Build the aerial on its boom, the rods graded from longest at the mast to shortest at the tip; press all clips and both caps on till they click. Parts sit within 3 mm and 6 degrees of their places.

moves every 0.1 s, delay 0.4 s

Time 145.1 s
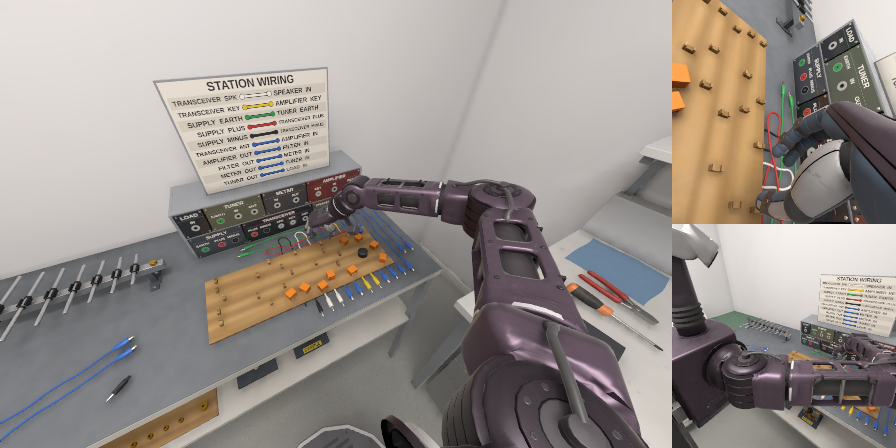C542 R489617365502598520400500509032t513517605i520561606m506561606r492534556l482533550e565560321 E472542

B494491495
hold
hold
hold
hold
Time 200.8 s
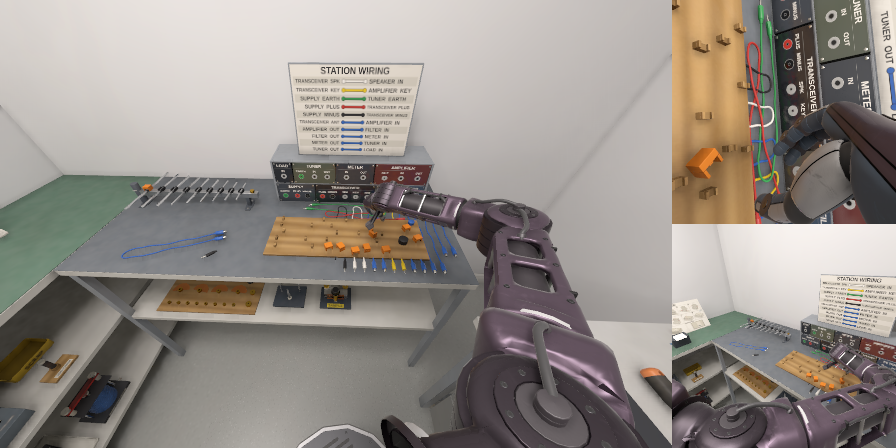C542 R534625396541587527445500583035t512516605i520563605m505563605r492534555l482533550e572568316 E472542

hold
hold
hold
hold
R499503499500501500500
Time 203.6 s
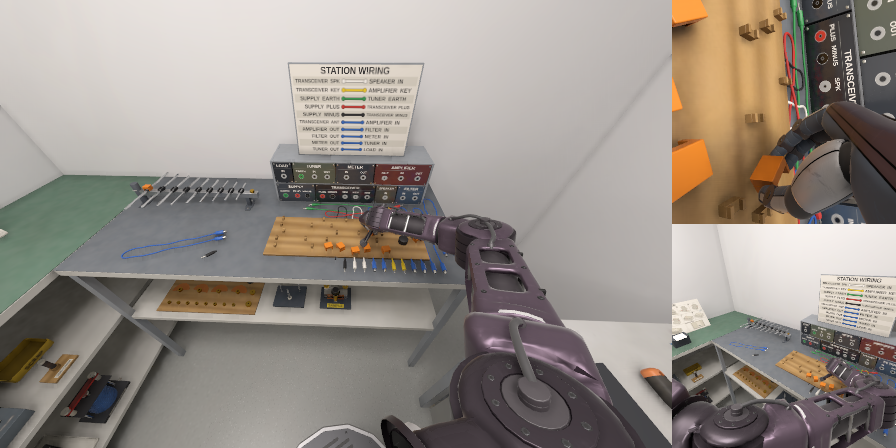C542 R533640397542587527446499584022t513523605i520557605m506557606r492533552l482533547e567576317 E472542

R487498505493523524500
R488499503496522525500r499501499l500501499
R489499502498522525500
R488499502500523525500
R487500501502522525500r500501499
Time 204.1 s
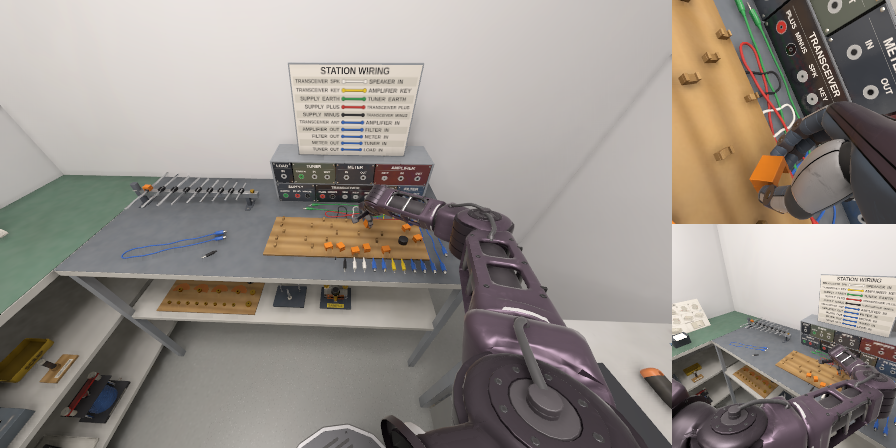C542 R528633399519598506472499596022t513523605i520557605m506557606r492533549l482534544e563573320 E472542

R487500500504521524500
R489500500505521522500
R490501500506519520500
R490502499507517517500
R490503498507514514500
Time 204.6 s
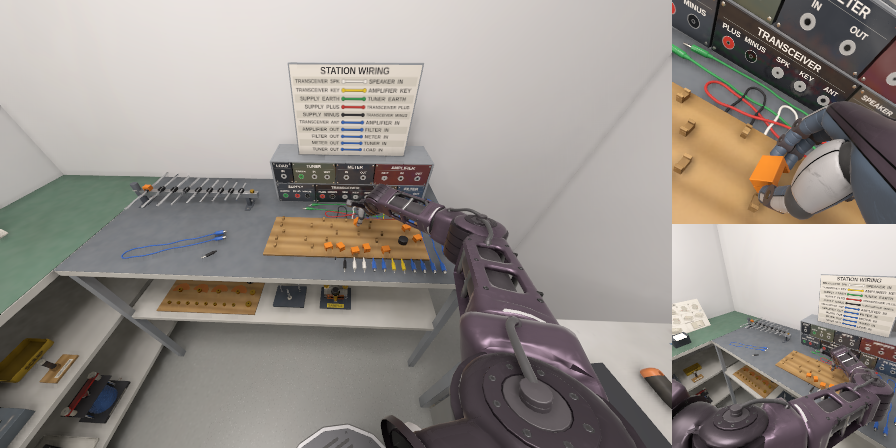C542 R520633401474596504514500599022t513523605i520557605m506557606r491534548l482535543e563576319 E472542

R492505498506512512500
R494508499505508509500
R496510499503505505500
R498507499501503502500
hold
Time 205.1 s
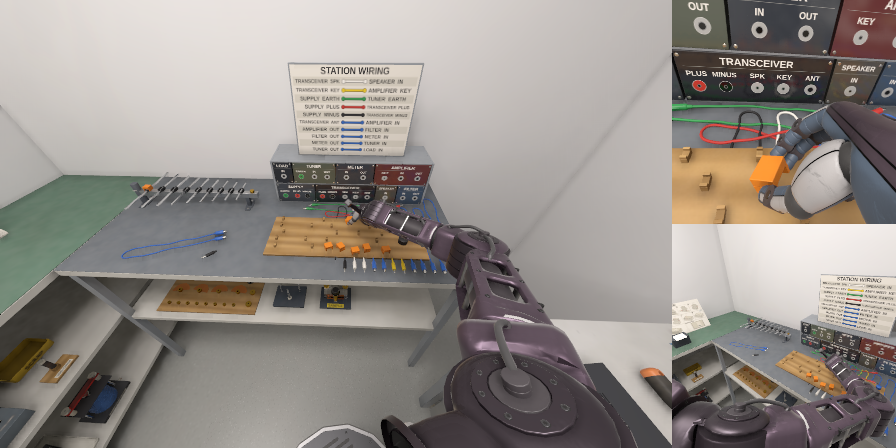C542 R514634402448581527546499589022t513523605i520557605m506557606r492535548l482535543e565584316 E472542

hold
hold
R500505498
R500511497e498502500
R499513498
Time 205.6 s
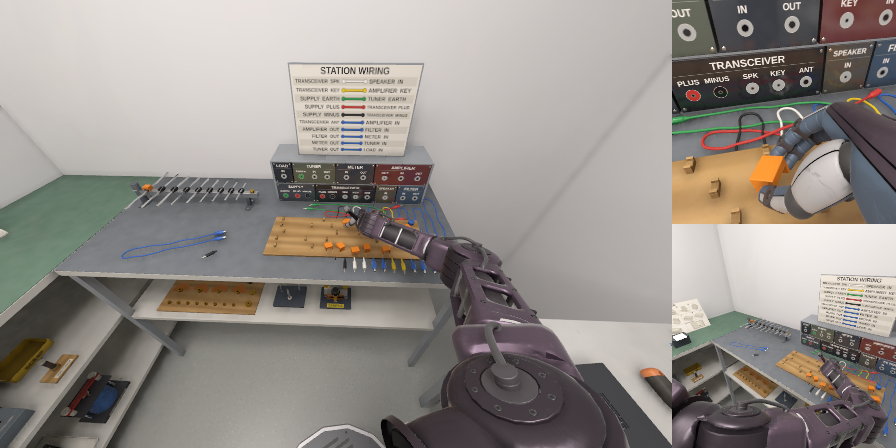C542 R512637402444574536554500584022t513523605i520557605m506557606r492535548l482535543e563589314 E472542

R499512499
R499511498
R500508499t501510497i499496499m499494498r500501499
R500504499t500503500i500499500m500498500r500501500
Rt500499500i500501500m500501500r500499500
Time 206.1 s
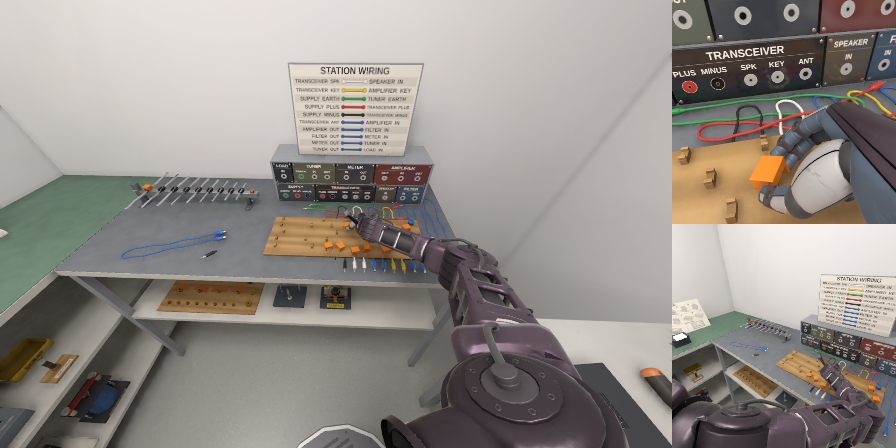C542 R512642402444575536554500584022t513523605i520557605m506557606r492535548l482535543e562590314 E472542

Rt500497500i500503500m500503500r500499500
Rt500495500i500505500m500505500
Rt500493499i500507500m500507499r500500503l500498502
Ri500504500m500505499r500499503l500499502
Rt500498500m500502500r500501504l500499504
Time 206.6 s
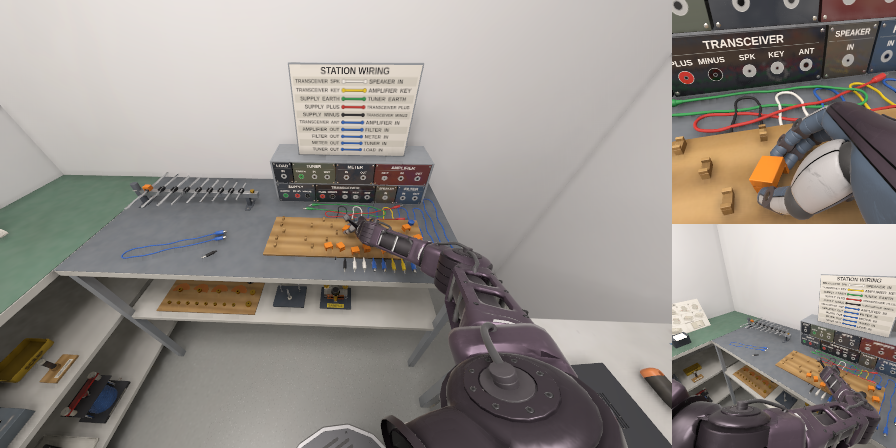C542 R512645402444575536554500584025t513521605i520558605m506558606r492535548l482535543e560592314 E472542

R500498499r500500505
R500492499
R500484499r500499503l500500501
R499478499l500500501
R499475499l501499502
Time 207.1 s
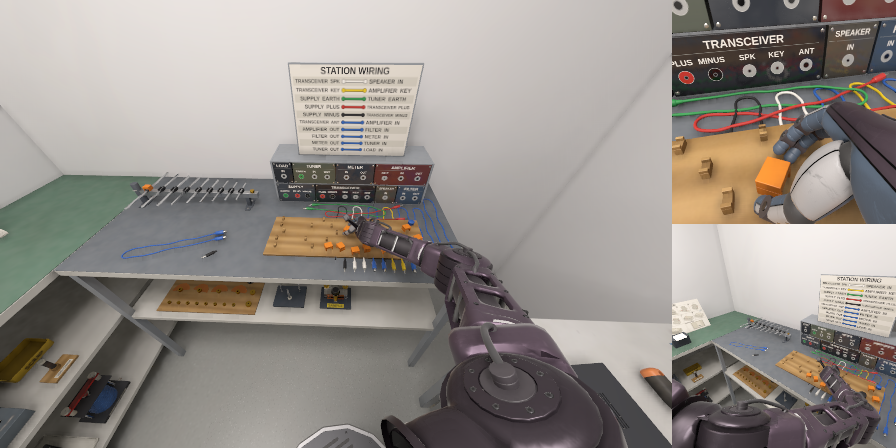C542 R512645402444575536554500584038t513514604i520564605m506564605r492535551l482534546e560592314 E472542

R500478499l501499502
R500484499
R499491499
hold
hold
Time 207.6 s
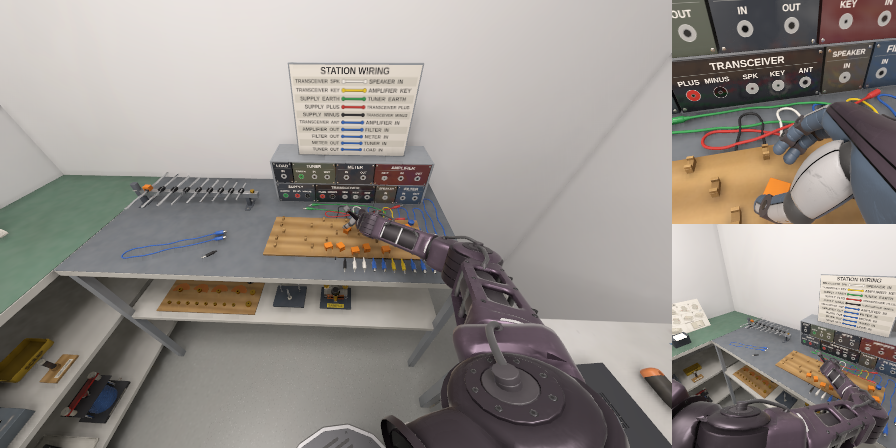C542 R512636402444575536554500584037t513515605i520564605m506564606r492534555l482533549e564588314 E472542

hold
R501489499500499499500i500499500m499499499
R502478499499499497500
R507470499495496491500t500501500m500499500
R512468499491492485500
R515474499489489479500e501471509
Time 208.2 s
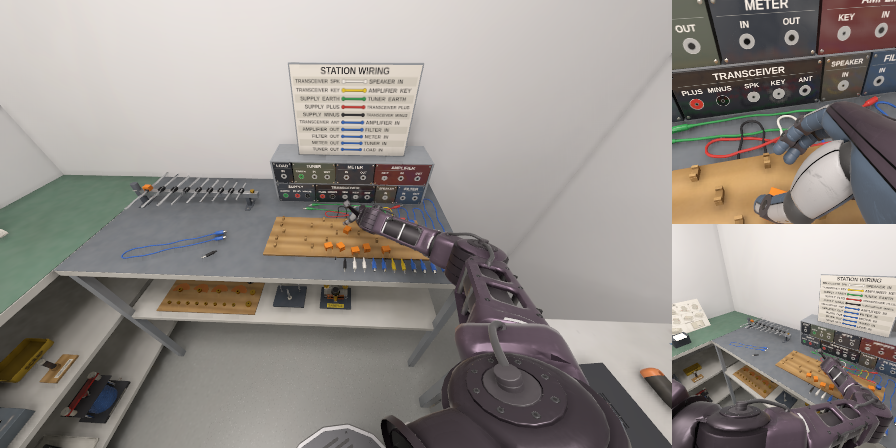C542 R512633402444575536554500584037t513515605i520564605m506564606r492534555l482533550e565586314 E472542

R517483499488488476500
R517490498489489476500
R515495498491490478500
R512498498494491481500
R510498498496493484500
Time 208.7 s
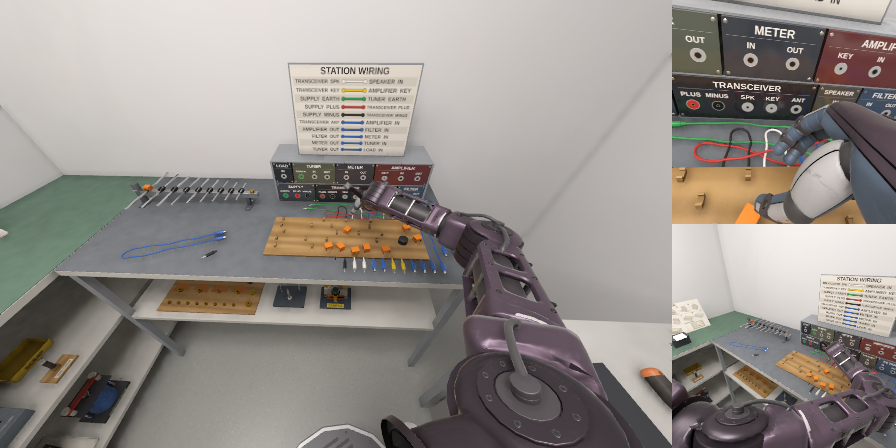C542 R517620402458588522544499590035t513515605i520563605m505563605r492534555l482533550e567576318 E472542

R508499497497495488500
R505499498497496491500
R503499498
R500499499500499498500
R500499499
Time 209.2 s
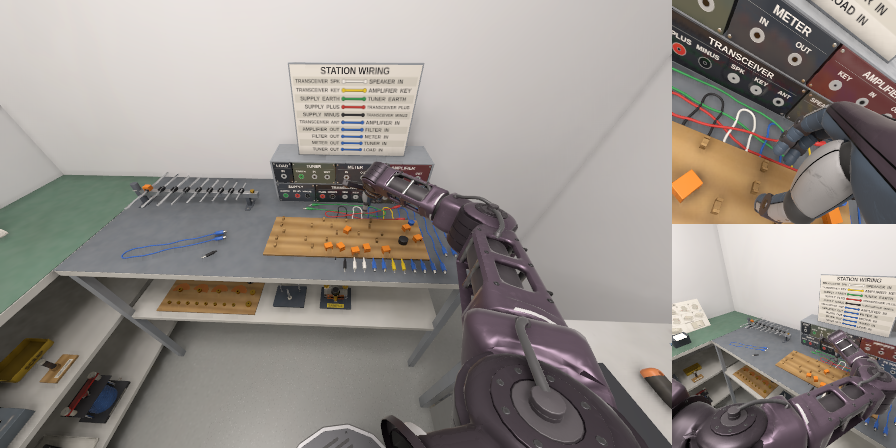C542 R526618400492600503528500596035t513515605i520563605m506563605r492534555l482533550e563570321 E472542

hold
B500501500
B504505496
B510514490
B516524482
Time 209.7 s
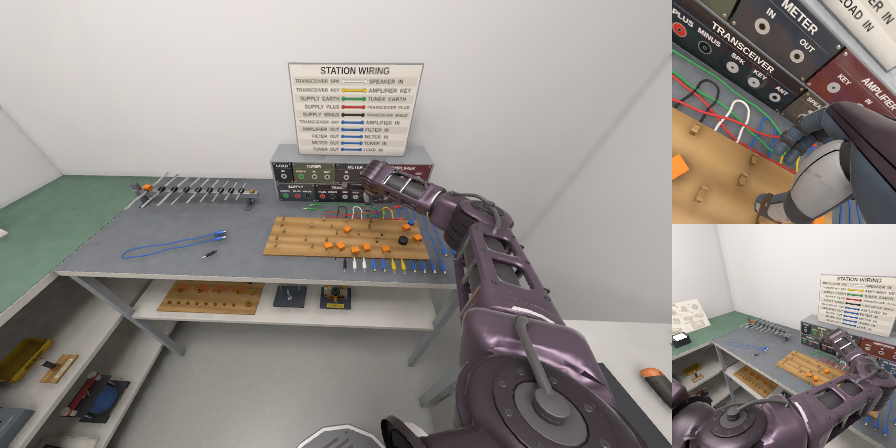C542 R528618400500600500524500597035t513515605i520563605m506563605r492534555l482533550e562569321 E472542

B522533476
B528540471
B532545466
B535549463
B537552462
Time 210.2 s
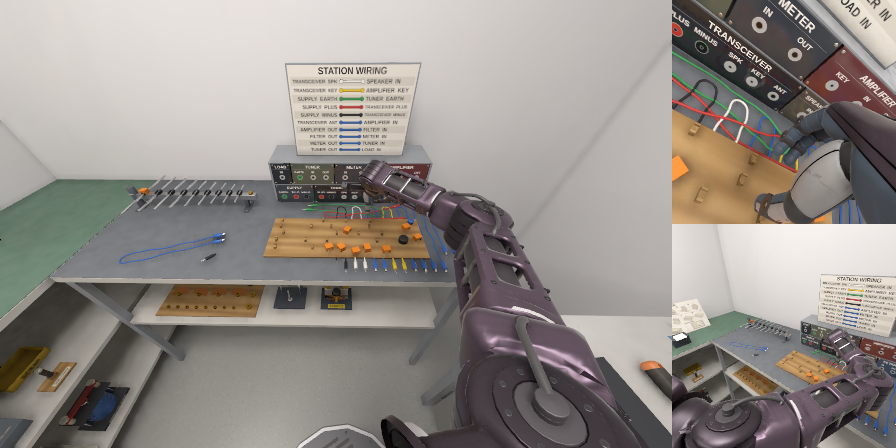C542 R527618400500600500524500597035t513515605i520563605m506563605r492534555l482533550e560569321 E472542

B537551462
B536550462
B533546465
B528540470
B522532476
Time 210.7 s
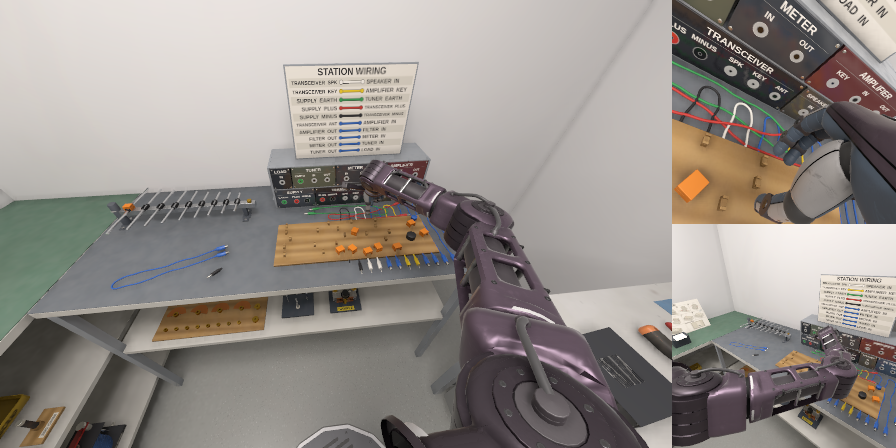C542 R528618400500600500524500597035t513515605i520563605m506563605r492534555l482533550e562569322 E472542

R502499498 B517524482
B510515489
hold
hold
hold
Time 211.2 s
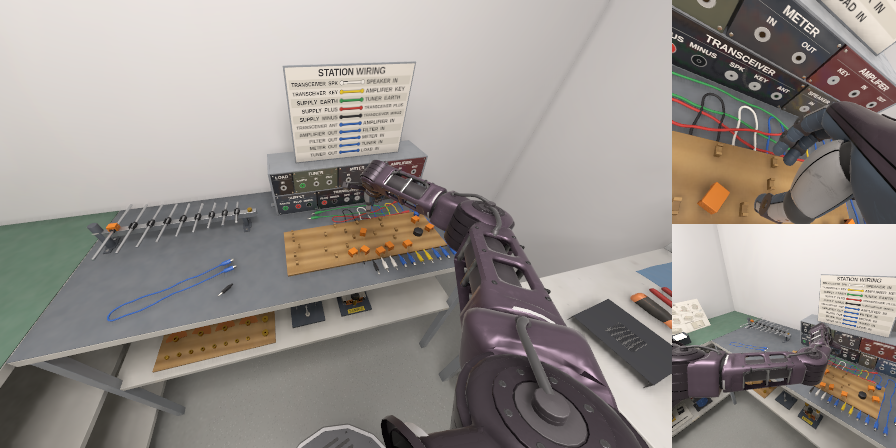C542 R529618400500600500524500597035t513515605i520563605m506563605r492534555l482533550e563569321 E472542

hold
hold
hold
hold
hold
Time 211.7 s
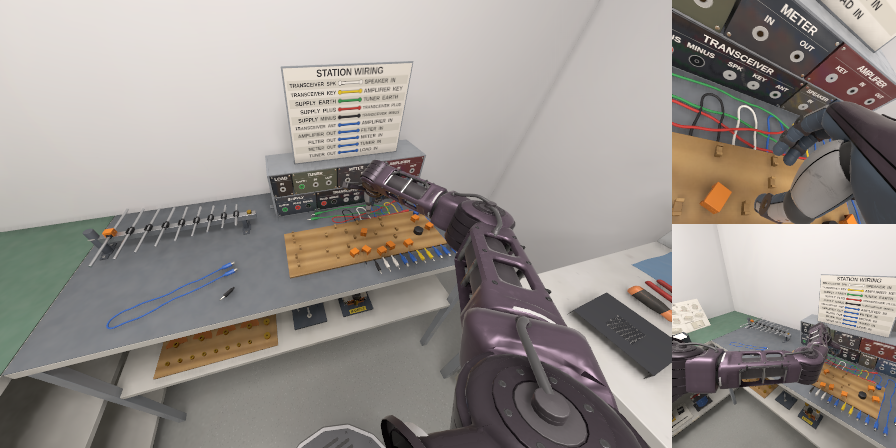C542 R528618400500600500524500597035t513515605i520563605m506563605r492534555l482533550e562569321 E472542

R498510498
R495521498500501500500
R495529498
R496531498
R498528498
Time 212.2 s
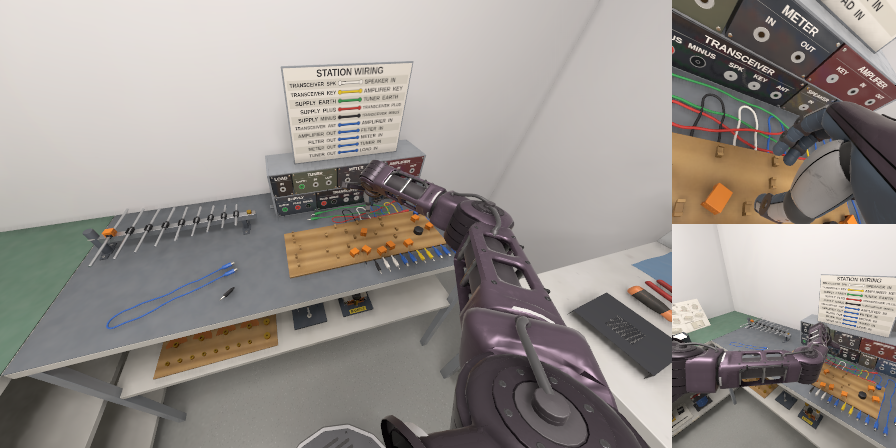C542 R528618400500600500524500597035t513515605i520563605m506563605r492534555l482533550e562569321 E472542

R499523498
R500513498
hold
hold
R499498499
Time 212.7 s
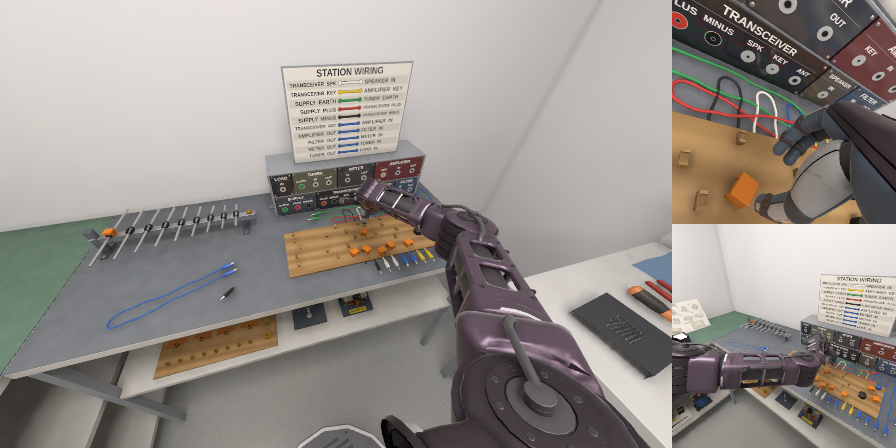C542 R526632400500600500525500597035t513515605i520563605m506563605r492534555l482533550e558576321 E472542

R499499499
R499505499500501500500
R499511499
R499513499
R500513499
R500511499
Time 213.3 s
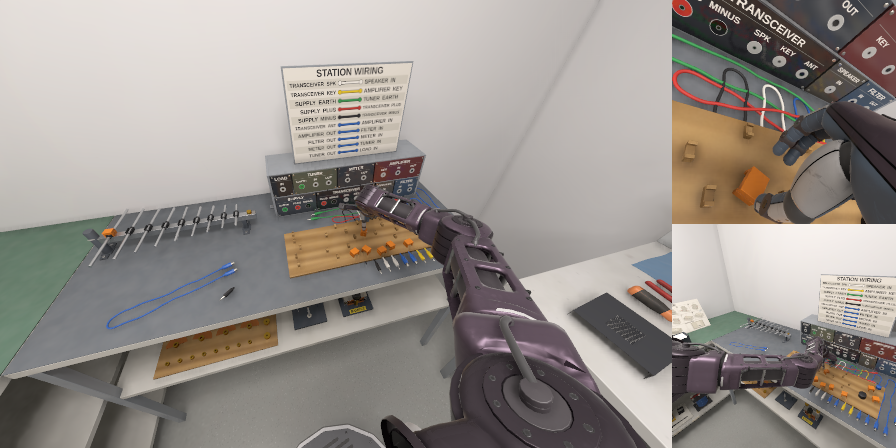C542 R526636400500600500525500597035t513515605i520563605m506563605r492534555l482533550e558577321 E472542

R499509499t500506500i500495500m500495500
R500506498
R500503498t500506500i500495500m500495500
R500501499t500506500i500496500m500495500
Rt500501500i500496500m500495500
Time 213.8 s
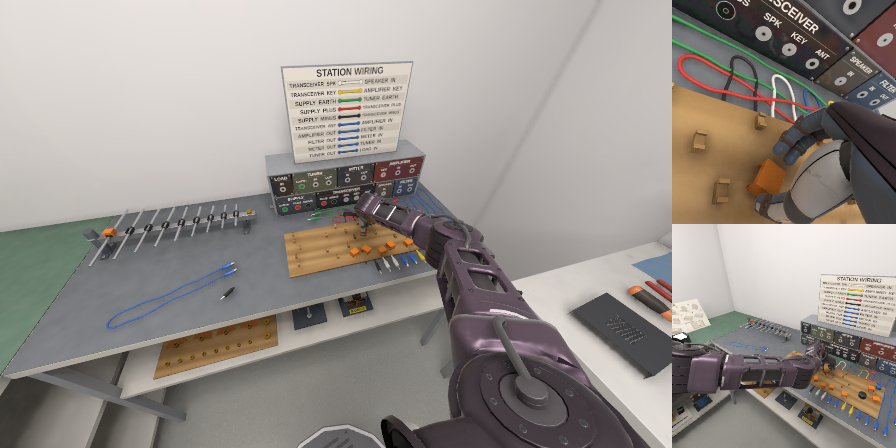C542 R526643400500600500526500597035t513516605i520563605m506563605r492534555l482533550e555581321 E472542

Rt500502499i499500500m500499499
Rt500507498i499498500m500498499r500500499l500500499
Rt501512497i499497499m499496498r500500497l500500498
Ri500496499
R499497499l501500498
R499489499m500495499r500500498l501501498
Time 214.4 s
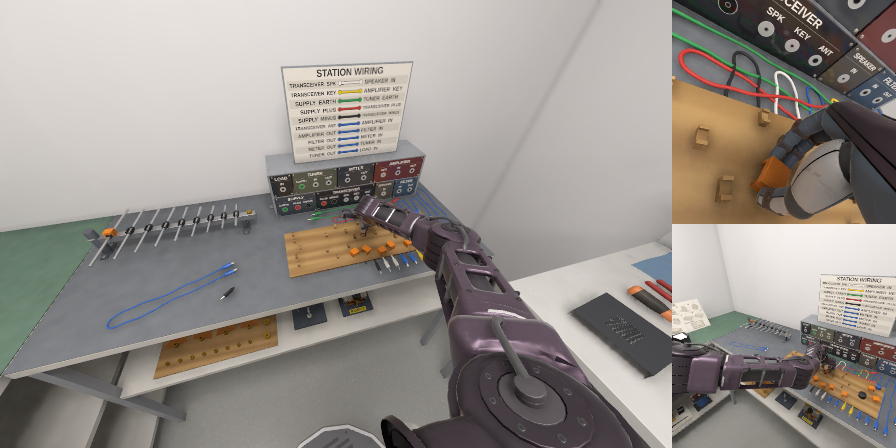C542 R526644400500600500526500597024t513520605i520557605m506556606r492534555l482533550e554582321 E472542

R500478499t500509498r500500498
R500466498m500495498r500500498l500500498e511483502
R499457498e512479502
R499451498500497500500r500500498l500500498e513479501
R497451496500492500500e514480500
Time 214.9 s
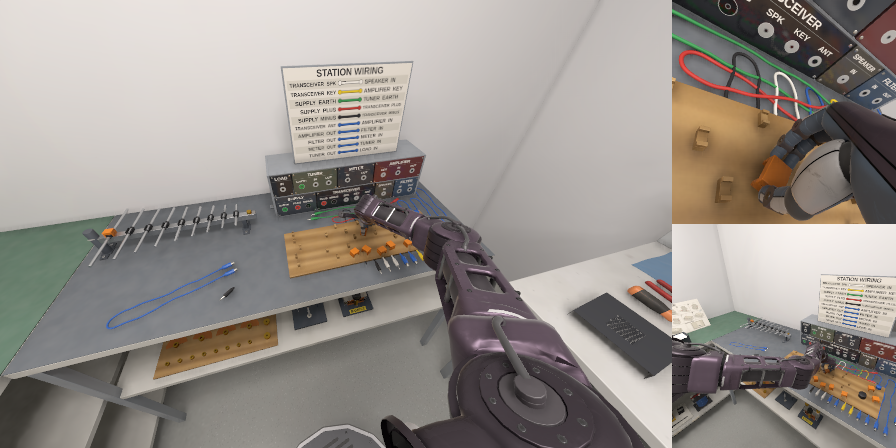C542 R526643400500600500526500597022t513522604i520557605m505557605r492534552l483533547e555581321 E472542

R494467493500481500500e517486496
R491487490500471500500i500496499r500501499l500501499e518494493
R490497488500467500500e517496493
R490499488500466500500
R489499488500466500500i499496499r499501499l500501499
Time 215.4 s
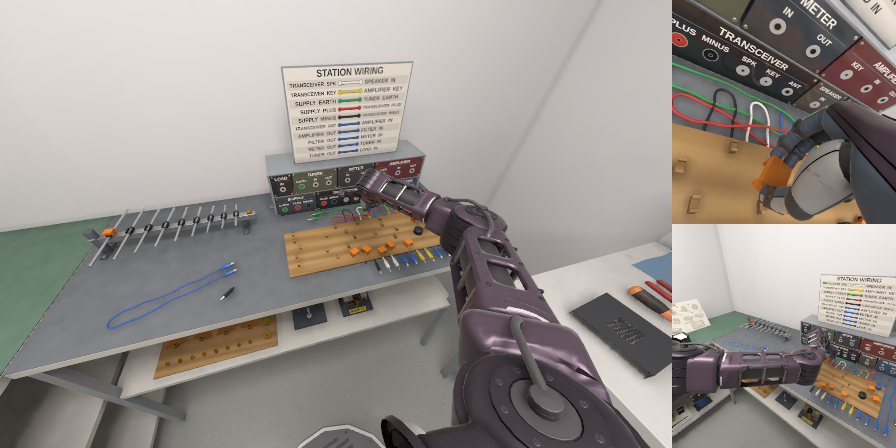C542 R525621399500600500521500598022t513522605i520557605m505557605r492533549l482533544e561571321 E472542

R489500488500466500500
R490500488500466500500
R491499488500467500500
R492499490500471500500r500501499
R492500490500474500500
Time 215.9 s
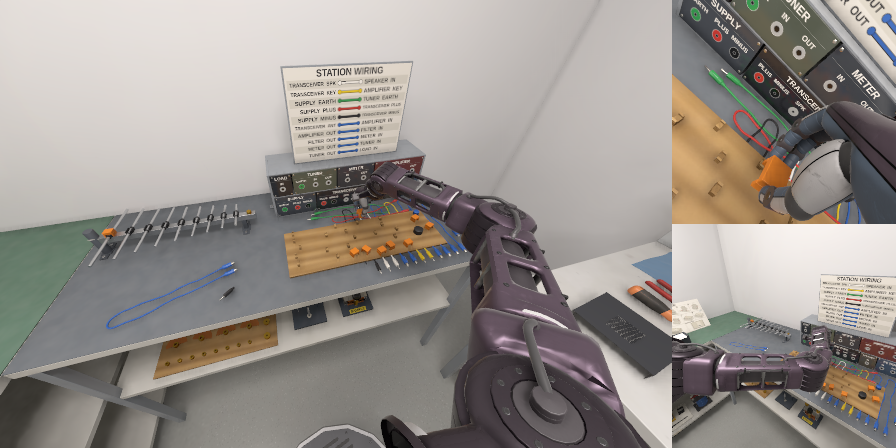C542 R520617394500600500463500593022t512522605i520557605m505557605r492535548l482535543e569569318 E472542

R493499491500478500500
R494499493500481500500
R496499494500486500500
R497499495500490500500
R499500497500494500500
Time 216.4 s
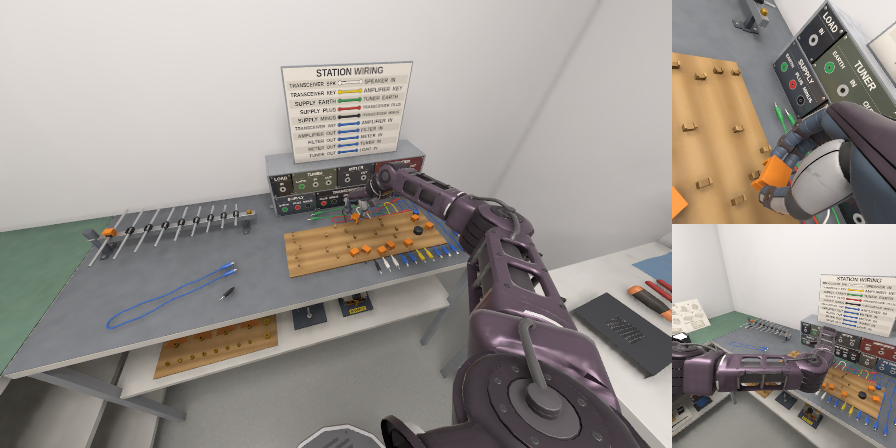C542 R516618389500600500419500559022t512522605i520557605m505557605r491536547l482535543e568570319 E472542

hold
hold
R499499498
hold
hold
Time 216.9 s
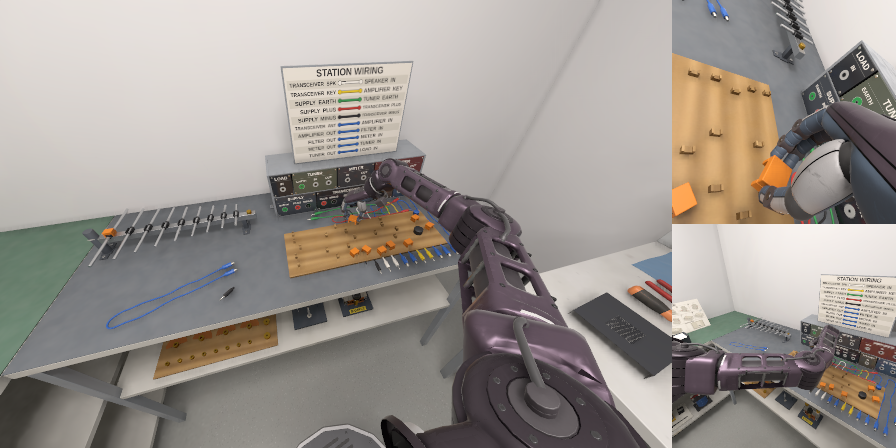C542 R514618386500600500407500538022t512522605i520557605m505557605r491536547l482535543e565571320 E472542

B505502505
B513506515
B523511525
R495501502 B531515534
B539519543
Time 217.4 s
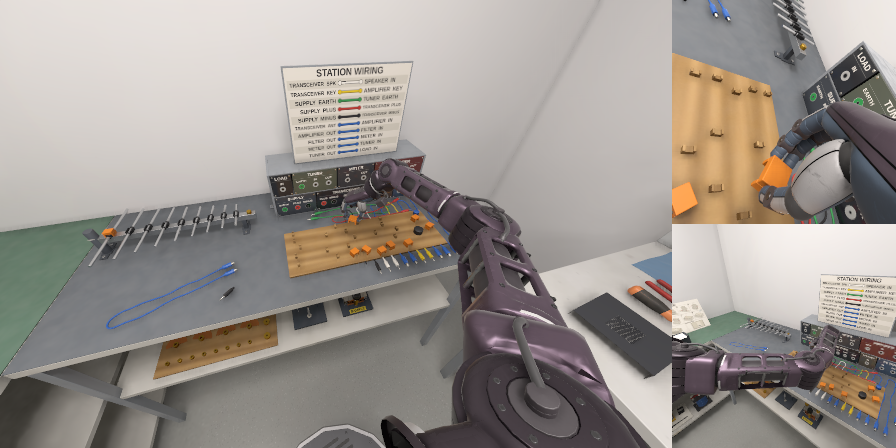C542 R514618386500600500407500538022t512522605i520557605m505557605r491536547l482535543e565571320 E472542

B545523551
R499500500500500499500 B551527557
B555529562
B557530564
B559531567
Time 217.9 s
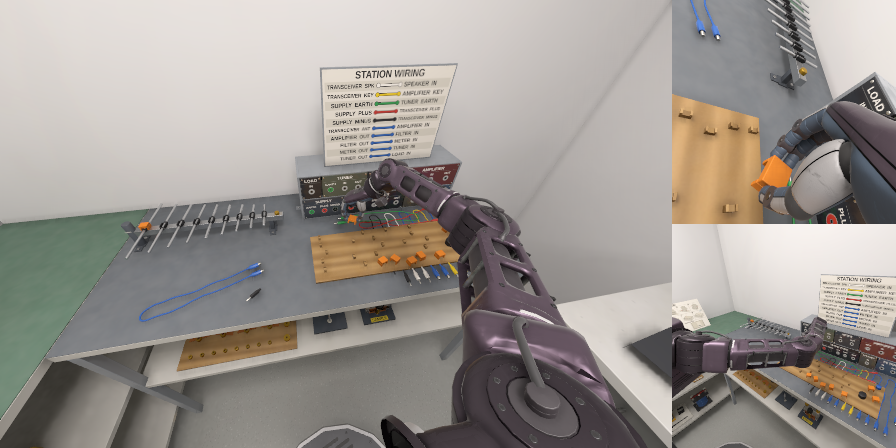C542 R513617386500600500407499538022t512522605i520557605m505557605r491536547l482535542e564571320 E472542

B558531565
R500498497 B557530564
B553528560
B549525556
B543522549
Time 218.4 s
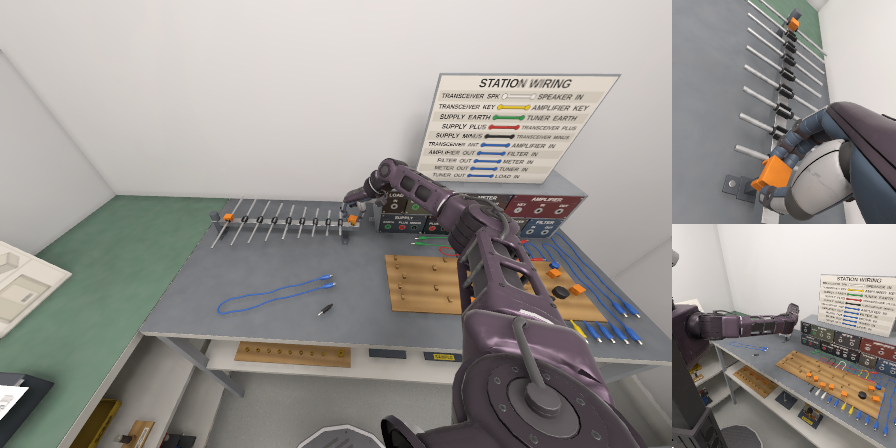C542 R514618386500600500407500538022t512522605i520557605m505557605r491536547l482535542e564571320 E472542

B537519542
B530515533
B521510523
B512506513
hold
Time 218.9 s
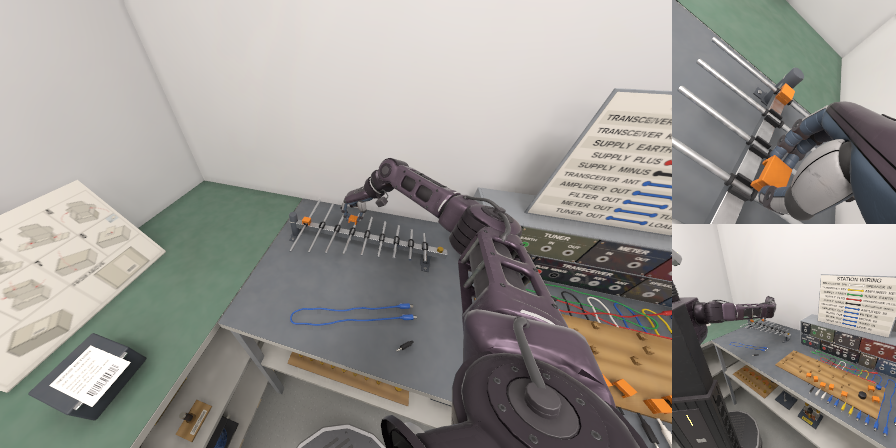C542 R514618386501600500407500538022t512522605i520557605m505557605r491536547l482535542e565571319 E472542

hold
hold
hold
hold
R498504499500499500500
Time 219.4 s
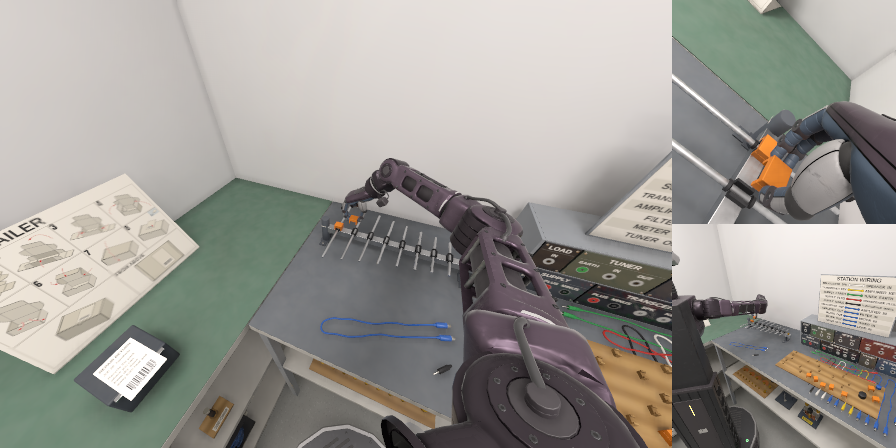C542 R515618386501600500407500538022t512522605i520557605m505557605r491536547l482535542e566571319 E472542

R500508497500498500500
R500510497500498500500
R499509498
R499509499
R500509499
